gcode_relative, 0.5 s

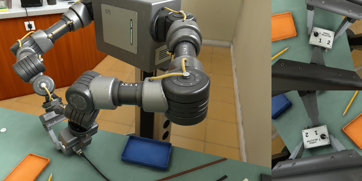R 486 122 821, 0 57 -82, 100 -1 0, 80. L 496 186 839, 0 -39 -92, -100 0 1, 0. Base. Camera 739 712 1397, -60 -60 -53, -71 70 0

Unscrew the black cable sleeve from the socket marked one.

T1 G91 G1 X0.0 Y0.0 Z0.0 A0.0 B0.0 C0.0 S65.0
T2 G91 G1 X-21.2 Y-1.5 Z7.9
